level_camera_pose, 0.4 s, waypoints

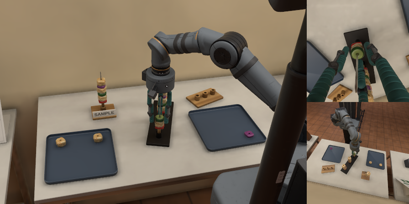R 40 828 1057, 1 100 0, -91 1 -40, 47. Base. Camera 939, 1 58 81, 100 -2 0
R510707514501600500409501460047 B500500500

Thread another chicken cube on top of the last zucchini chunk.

R508684514500600500409500459047
